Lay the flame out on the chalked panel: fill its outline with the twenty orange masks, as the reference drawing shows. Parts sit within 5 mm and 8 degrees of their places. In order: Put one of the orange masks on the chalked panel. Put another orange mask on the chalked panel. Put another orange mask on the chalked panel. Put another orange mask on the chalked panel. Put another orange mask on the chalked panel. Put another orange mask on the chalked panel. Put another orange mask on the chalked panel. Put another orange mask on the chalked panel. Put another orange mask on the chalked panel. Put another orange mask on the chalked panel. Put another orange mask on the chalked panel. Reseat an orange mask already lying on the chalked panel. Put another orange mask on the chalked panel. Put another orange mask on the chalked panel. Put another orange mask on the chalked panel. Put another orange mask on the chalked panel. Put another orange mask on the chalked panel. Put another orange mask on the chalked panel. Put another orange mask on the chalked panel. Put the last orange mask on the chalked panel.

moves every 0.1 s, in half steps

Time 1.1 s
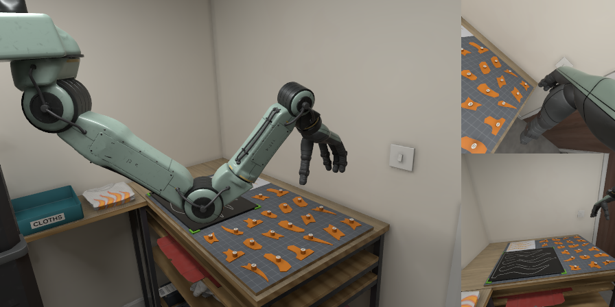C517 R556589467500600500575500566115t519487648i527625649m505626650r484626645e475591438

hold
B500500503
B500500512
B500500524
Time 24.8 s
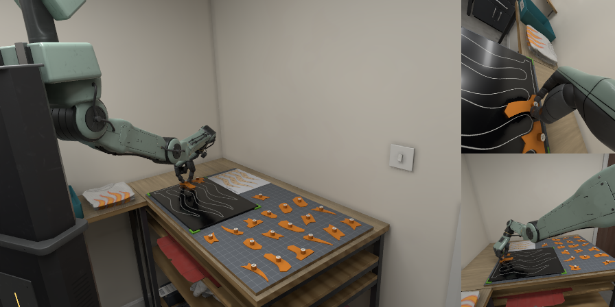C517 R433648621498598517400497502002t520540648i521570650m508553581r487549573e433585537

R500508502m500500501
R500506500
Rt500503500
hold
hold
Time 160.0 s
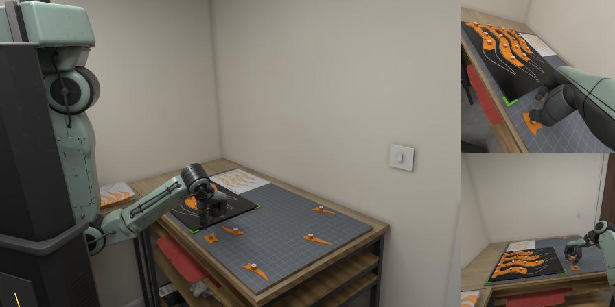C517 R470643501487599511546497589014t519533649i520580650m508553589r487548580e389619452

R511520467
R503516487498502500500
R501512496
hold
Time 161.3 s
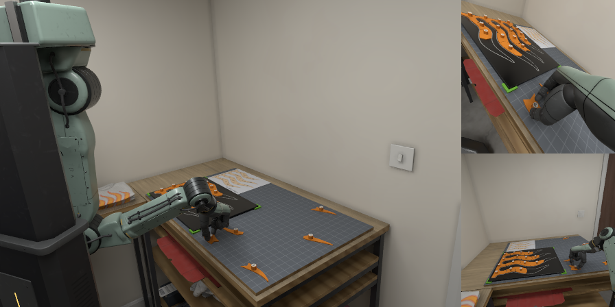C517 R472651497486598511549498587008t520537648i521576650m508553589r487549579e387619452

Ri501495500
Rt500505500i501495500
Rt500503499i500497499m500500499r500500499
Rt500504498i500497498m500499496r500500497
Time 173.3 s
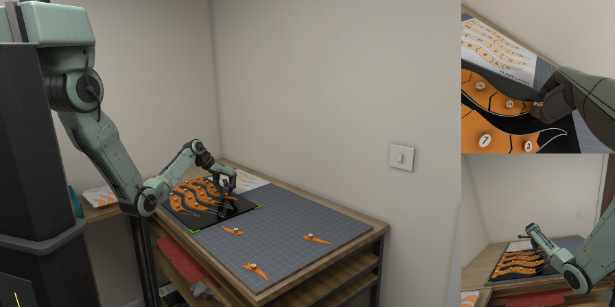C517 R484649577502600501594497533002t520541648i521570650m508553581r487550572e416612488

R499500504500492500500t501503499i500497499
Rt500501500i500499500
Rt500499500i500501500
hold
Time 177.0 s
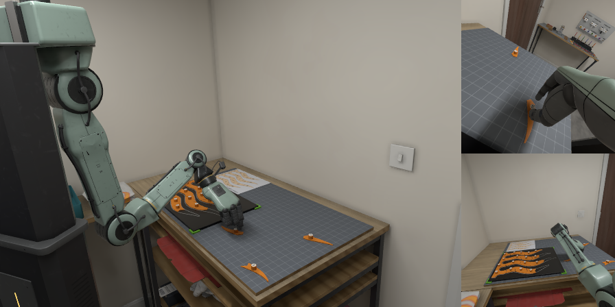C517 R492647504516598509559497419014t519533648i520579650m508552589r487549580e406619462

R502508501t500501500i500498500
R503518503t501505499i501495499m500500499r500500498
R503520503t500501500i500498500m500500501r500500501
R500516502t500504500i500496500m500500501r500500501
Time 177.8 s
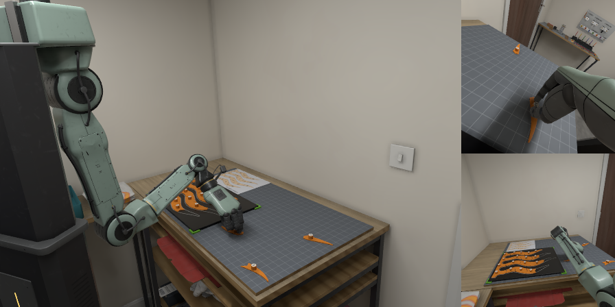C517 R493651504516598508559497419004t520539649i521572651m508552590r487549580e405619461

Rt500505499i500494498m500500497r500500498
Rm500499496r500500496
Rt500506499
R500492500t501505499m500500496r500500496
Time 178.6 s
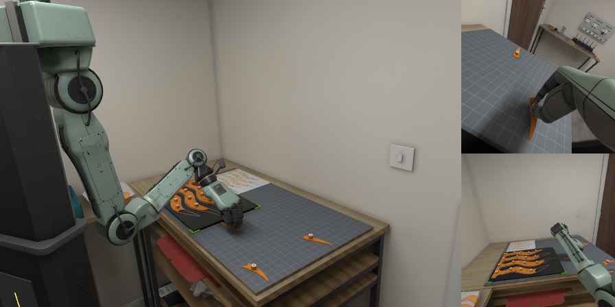C517 R493645505516598509561498421002t520540649i522570650m508552582r487549573e406619462

R495466524500460500500
R492478535500440500500
R490490544500426500500
R489496548502420500500
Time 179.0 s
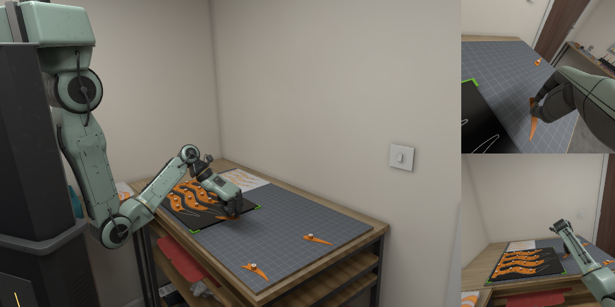C517 R491640512510598514588498453002t520540649i522570650m508553581r487550572e402619458

R489498548502418500500
R489500548502422500500
R490500545502426500500
R492500545502426500500
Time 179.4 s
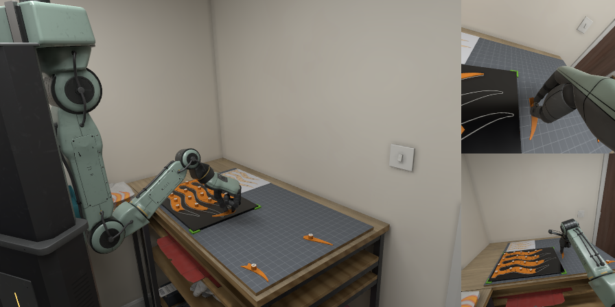C517 R488640523500598517599498511002t520540649i522570650m508553581r487550572e399620454

R492502545502426500500
R490502545502428501500
R491500547502428501500
R491500549502426501500
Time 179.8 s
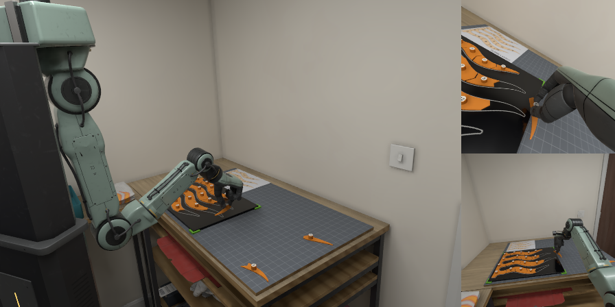C517 R486640533491598515578498562002t520540649i522570650m508553581r487550572e405619458

R490500552500420502500
R488500554500416502500
R489500556502414501500
R487500557502412501500
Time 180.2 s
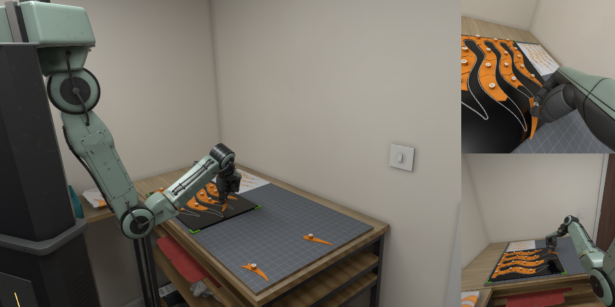C517 R483640545484598507526498597002t520541649i522570650m508553581r487550572e421616468

R485504557500414502500
R486508555500418502500
R487514548500428502500
R487520540500440502500
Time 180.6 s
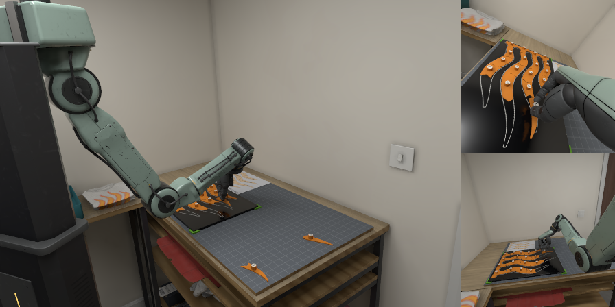C517 R480641555483598497471498596002t519541649i522570650m508553581r487550572e437607482

R490522527500458502500t501505499i500496499r500500499
R495522514500478500500
R499520504500492500500
R500514500
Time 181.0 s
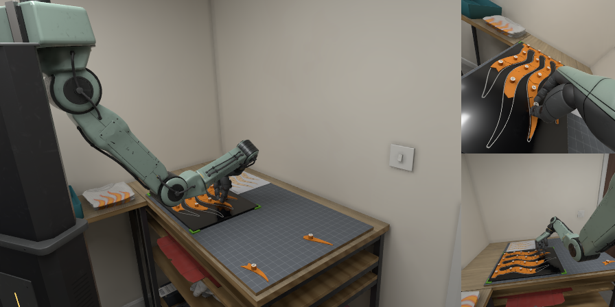C517 R478647560483598492446498584002t520541649i521571650m508553581r487550572e442603488

R500510500
R500508500
R500506500
hold
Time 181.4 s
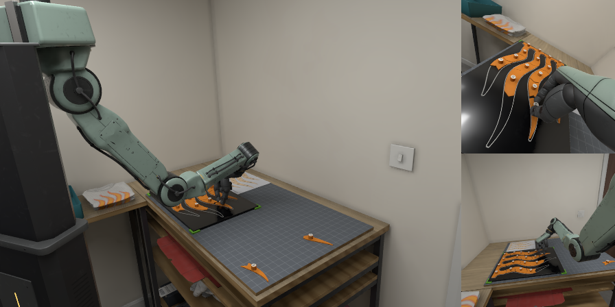C517 R478649560483598492446497584002t520541649i521570650m508553581r487550572e442603488

hold
R497500505500492500500
R494500508500486500500t501503499i500497499
Rt500501500i500499500
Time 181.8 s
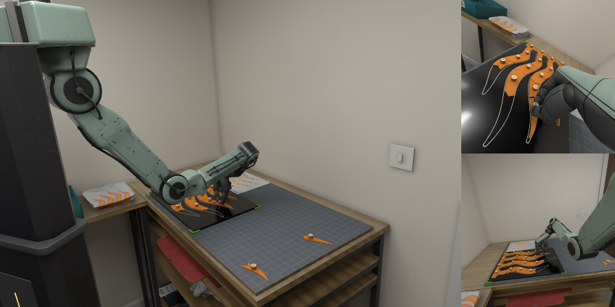C517 R478649561484598492441497581002t520540649i521570650m508553581r487550572e443602489

Rt500499500i500501500
hold
Rt500499500i500501500
Ri500502500
Rt500497500i499504500
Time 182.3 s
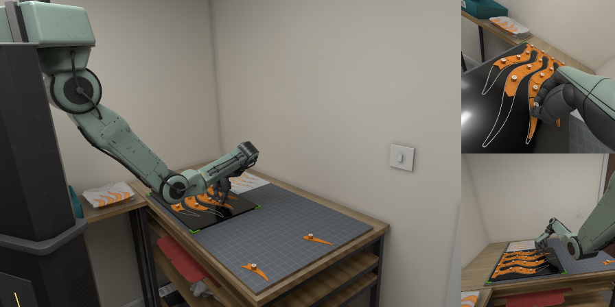C517 R478649560484598491441497581004t520539649i521572651m508553581r487550572e443602490

Rt500496500i499505500
Ri499503500
hold
hold
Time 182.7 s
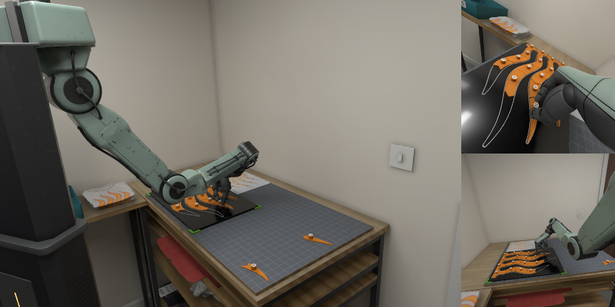C517 R478649560484598491441497581010t520535649i521576650m508553581r487550572e443602490

R500496500
R500494500i500501500
R500490500t500496500i500505500m500499504r500499504
R500486500t500497500i500504500m500498505r500499506
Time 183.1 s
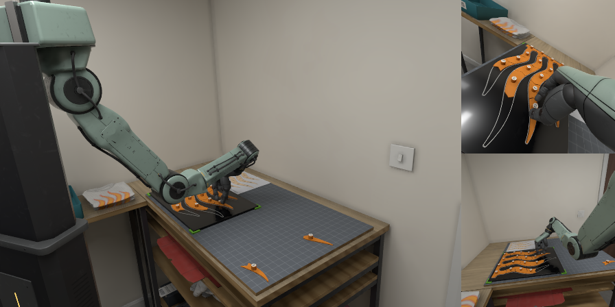C517 R478647560484598491441497581012t520534649i521578650m508552583r487549574e443602490

R501482498r500499506
R502478491500502500500m500500503r500500504
R507478470500508500500m500500503
R513480443501516498500r500500502
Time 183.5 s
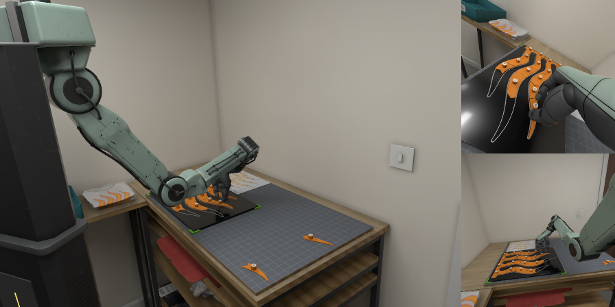C517 R479643556484598492445497584014t520532649i521580650m508551588r487549579e442603488

R523486414503526497500m500501502r500500501
R528492393501532498500
R530498382501534496500m500501501
R529502380501534494500
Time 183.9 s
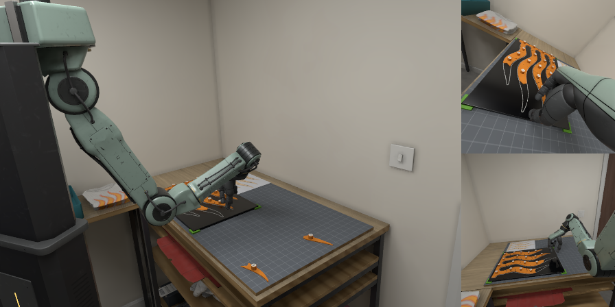C517 R485641532486599499467497594014t520532649i521580650m508552589r487548580e435611473

R531502378501536494500
R531500380499536496500
R531500380499536496500
R531502380499536494500
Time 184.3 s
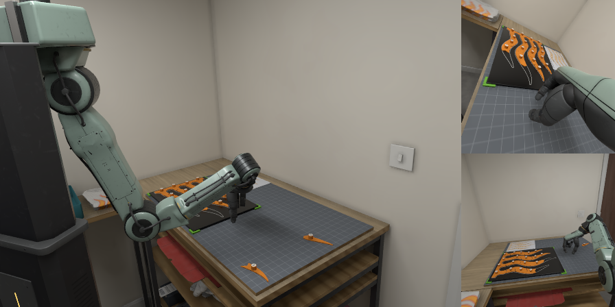C517 R492641506490599503494496600014t520532649i521580650m508552589r487548580e427615460

R531502380497534495500
R531502380497534495500
R531502380497536495500
R531502378496536493500
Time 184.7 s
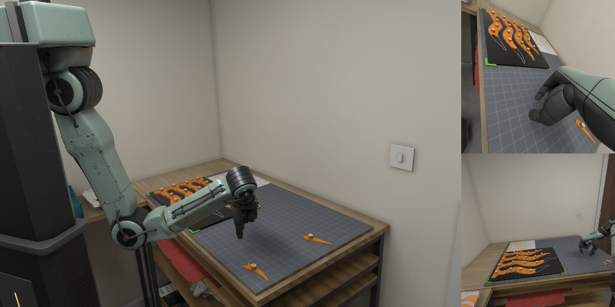C517 R499641480496600505521496598014t520532649i521580650m508552589r487548580e421617453

R531504380494536493500
R530508384495534495500
R526512401495530497500
R520518421495524497500
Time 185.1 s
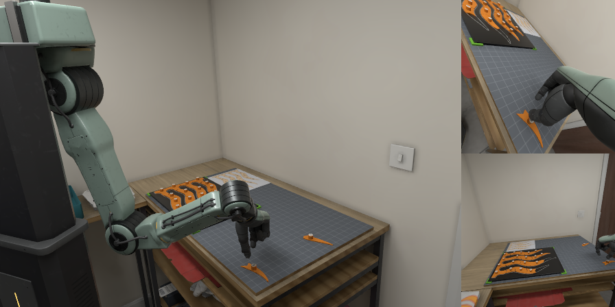C517 R505643456500600504544497590014t520532649i521580650m508552589r487548580e419617448

R515520449497516497500
R509518475498508499500
R502514491
R500510498
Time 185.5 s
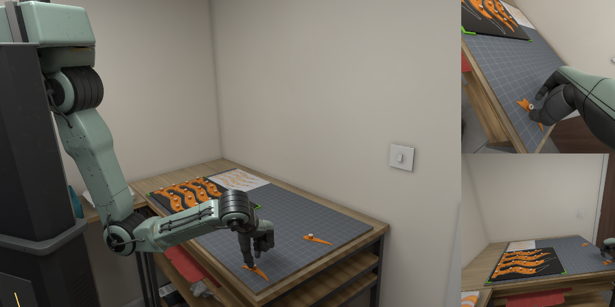C517 R506646451501600503549497587014t520532649i521580650m508552589r487548580e419617447

R500506500
hold
hold
R499508502t500503500i500497500
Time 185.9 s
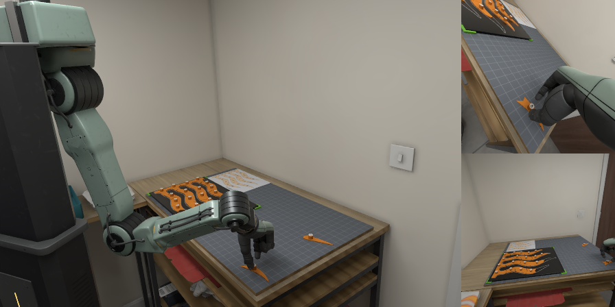C517 R506647451501600502548497587014t520532649i521580650m508552589r487548580e418617447

R499518502t500504499i500495499
R499520502t500506499i500494499m500500497r500500497
R499516502t500502500i500497500m500500501r500500501
R500510500t500503500i501496500m500500501r500500501
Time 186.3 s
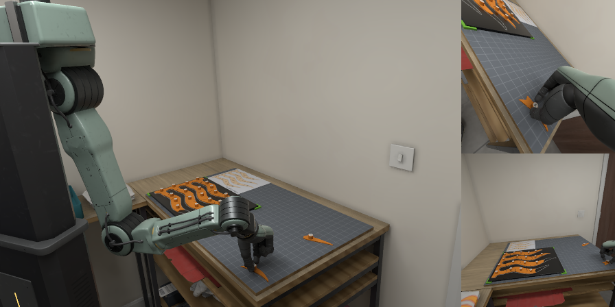C517 R506651452501600502548498587007t520537648i521574650m508552588r487548578e417618447

Rt500503500i501496500
Rt500504500i501495500
R500500500t500504500i500497500
Rt500501499i500498499m500500499r500500499
Rt500503499i500497499m500500496r500500497
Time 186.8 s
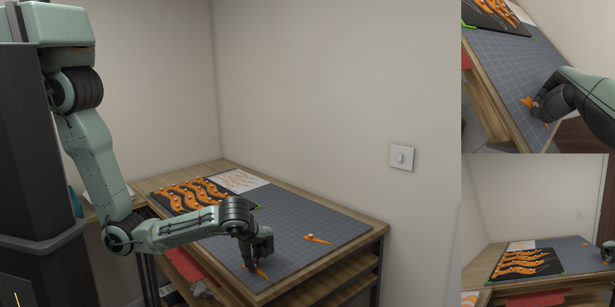C517 R506651451501600502548497587004t520539649i522571650m508552589r487549579e417618447

R500500500t500505499i500495499r500500496
R500490500m500500496
R500480500m500500496r500500497
R499468502m500500496r500500497
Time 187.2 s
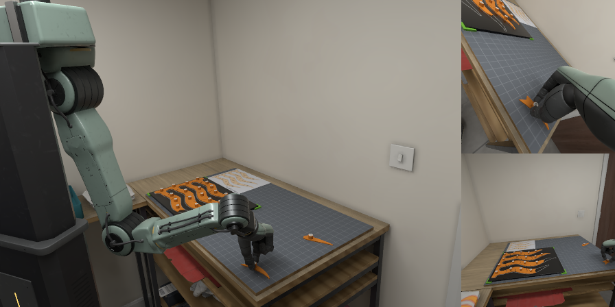C517 R506648452501600502548497587003t519540649i521570650m508553584r487549575e417617447

R496462509m500500497r500501497
R490460529
R480464554500498500500
R468478582
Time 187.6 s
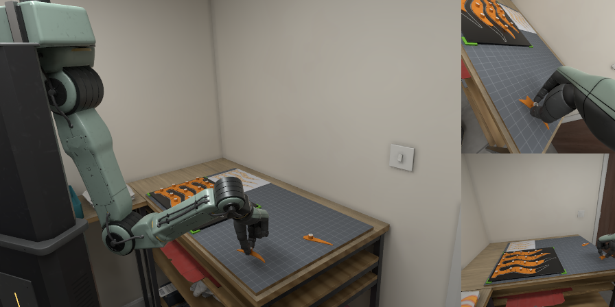C517 R504641458501600502548498588002t519540649i521570650m508553582r487550573e417618448

R460490600500496502500
R456496611
R457500613502496500500
R455502613
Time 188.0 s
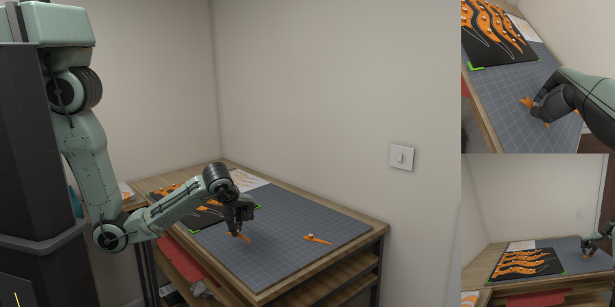C517 R495639482501600501546499589002t519540649i521570650m508553582r487550573e407619453

R455500613502496500500
R457500613
R458500611504496499500
R458500611
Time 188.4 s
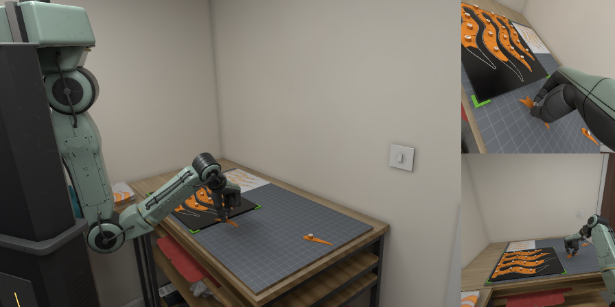C517 R485639506501600501543498590002t519540649i521570650m508553582r487550573e401619455

R458502609502496501500
R456506609502496501500
R456510611502496500500
R462516599
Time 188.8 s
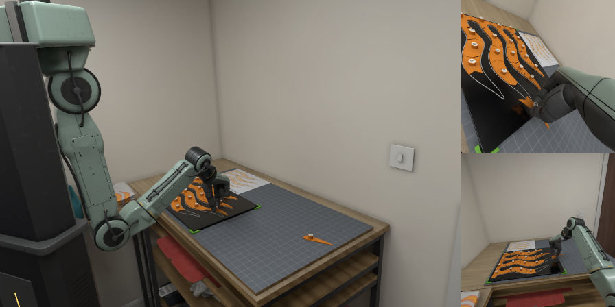C517 R474641533501600501541499591002t519540649i521570650m508553582r487550573e402619456

R470522581504498499500
R482526554
R492526527
R498522511
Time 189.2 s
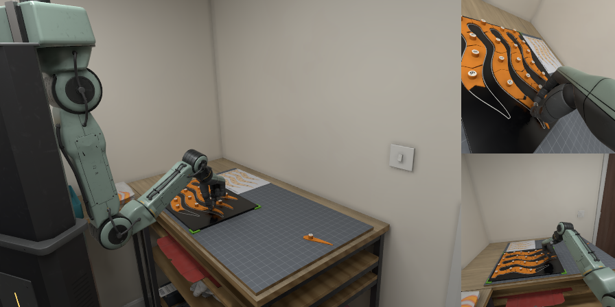C517 R471646543501600502540498592002t519540649i521570650m508553582r487550573e403619458

R499516502
R500512500
R500510500
hold
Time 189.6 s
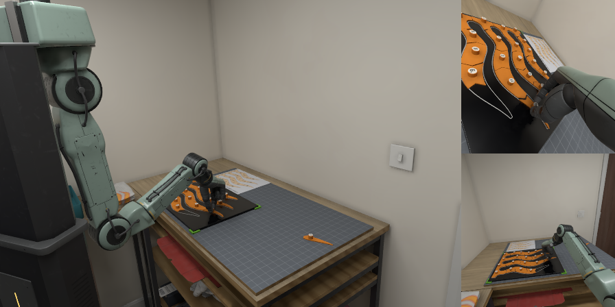C517 R470649544501600503540497592002t519540649i521570650m508553582r487550573e402619457

Rt501506499i501495499m500500499r500500499
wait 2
R499500504500498500500
R499500506500496500500t501503499i501496499
R499500506t500501500i500499500
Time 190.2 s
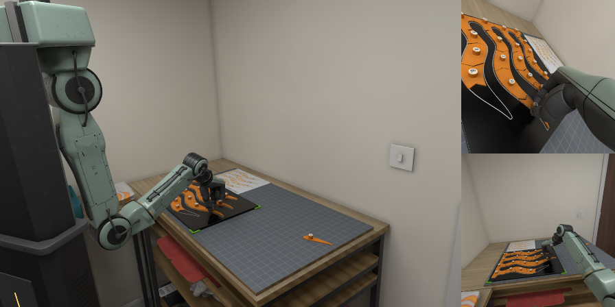C517 R470649544501600503539497592001t519540649i522570651m508553581r487550572e403619458

Rt500499500i500501500
hold
Rt500499500i500501500
Ri500501500
Rt500497500i499503500
Rt500496500i499506500m500500502r500499502
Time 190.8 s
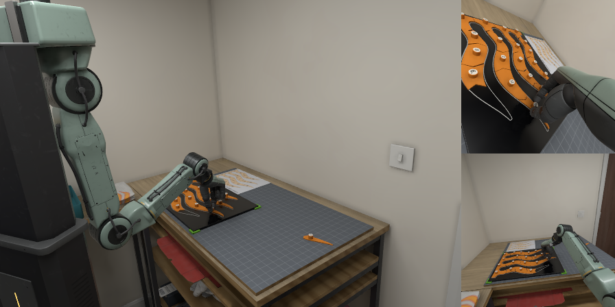C517 R470649545501600503539497592005t519538649i522572651m508553581r487550572e403619458

Ri499505500m500501504r500499505
Rt500499499m500501504r500499506
Rt501501499i500500499m500501504r500500505
Rr500500503
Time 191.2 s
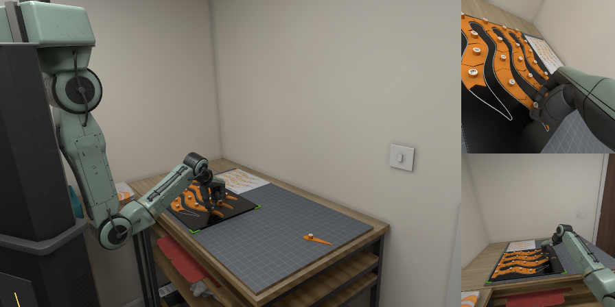C517 R470649545501600503539497592010t519536648i521576651m508554585r487548578e403619458

Rt500501500m500500503
R500498500r500500501
R500494500t500497500i499503500
R500490500t500496500i499504500m500499501
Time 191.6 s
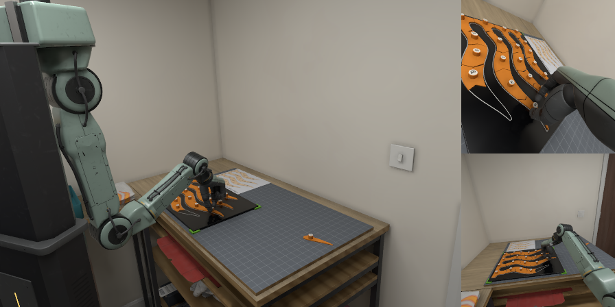C517 R470648545501600503539497592011t519535648i521577650m508554588r487548579e403619458

R500486500m500499501
R503482497m500499501
R509478494
R529478483
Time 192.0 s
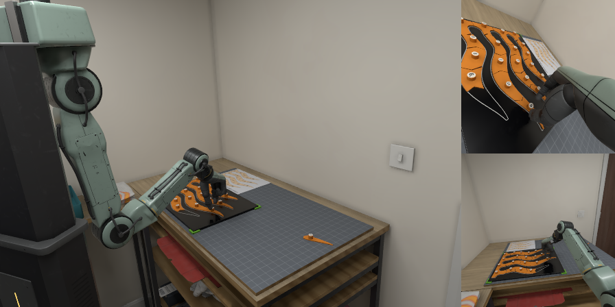C517 R472644543501600503539497592014t519533648i520579650m508553589r487548580e404619459

R550480468500498500500
R575486451
R594494439500498500500
R605498432498498500500
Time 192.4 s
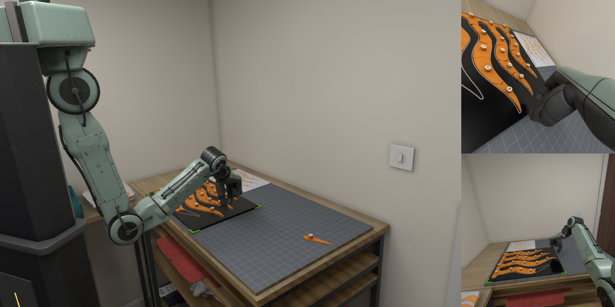C517 R487641534501600503537496593014t519533648i520579650m508553589r487548580e411618461

R609500429498498500500
R609500429
R607500430498498499500
R607498430
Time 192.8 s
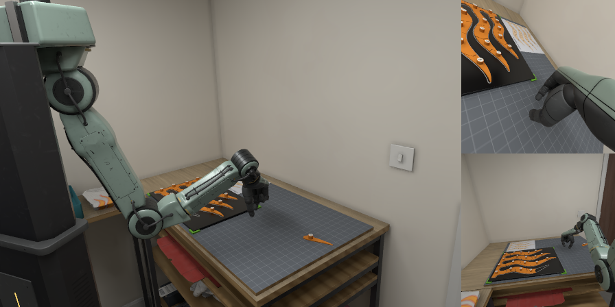C517 R511641518500600503536497593014t519533648i520579650m508553589r487548580e428615463

R607498430500498498500
R607500432
R607500430498498499500
R605502432498498499500
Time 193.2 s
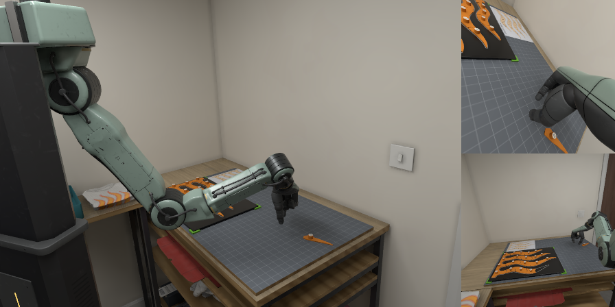C517 R538641500500600503533497594014t519533648i520579650m508553589r487548580e447607460

R600506435
R585510443500498498500
R571514452
R546518471
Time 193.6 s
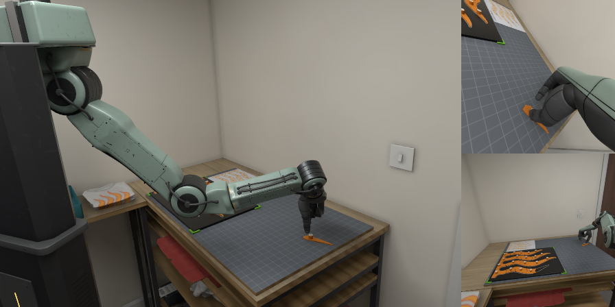C517 R556644488500600503532497595014t519533648i520579650m508553589r487548580e464596455

R522518487
R506514499
R500508502
R500504502
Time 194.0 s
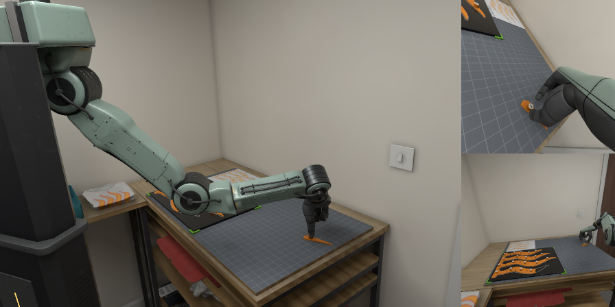C517 R557647487501600503532497595014t519533648i520579650m508553589r487548580e466594454

hold
hold
R498500500
R498502500t500501500i500499500
R497508503
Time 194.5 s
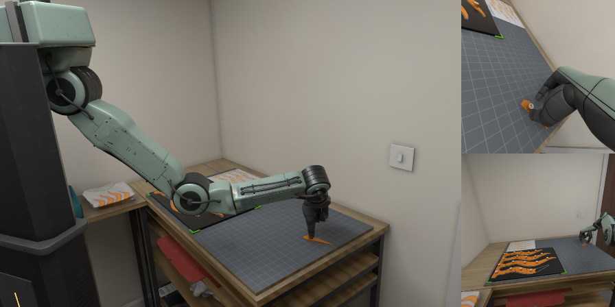C517 R557647487501600502532497595014t519533648i520579650m508553589r487548580e466594454

R497518503t500504499i500497499m500500498r500500498
R496520501t500502500i500498500m499500500r500500501
R498514500t500505500i501496500r500500501
R500508500t500507501i501493501r500500501
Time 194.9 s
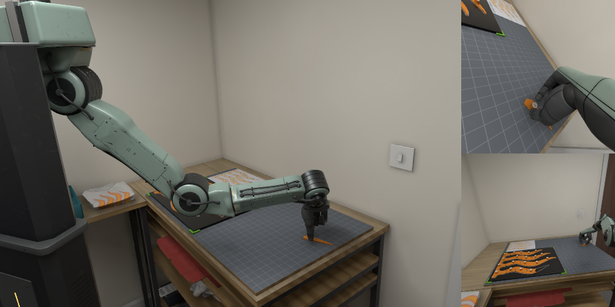C517 R557651488501600502532497595009t520536648i521577650m508552589r487548580e465594455

R500506500t500501500i500499500
Rt500502499i500497499m500500498r500500497
Rt500504499i500496499m501500496r500500496
hold
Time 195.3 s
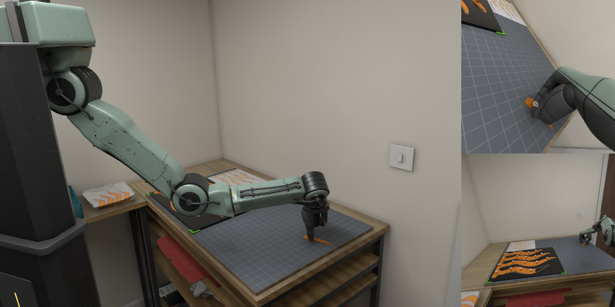C517 R557652488501600503532497595004t520539648i521572649m508553587r487548577e465594455

Rm500500496r500500496
R500498500m500500496
R500492500t500504499i500496499r500501497
R500482502i501496499
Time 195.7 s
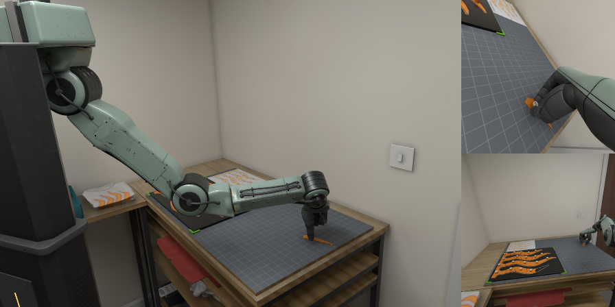C517 R557651488501600502532497595003t519540648i521572650m508553582r487549573e465594455

R499470502m500500499
R493460504
R472460513
R450464524
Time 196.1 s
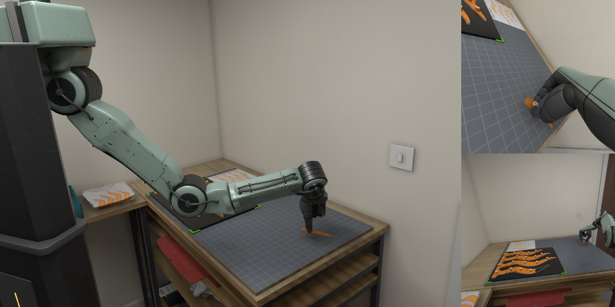C517 R554643489501600503533497595002t519541648i522571650m508553582r487549573e463596455

R425476538
R406488547500498502500
R395496553
R390500557500498502500
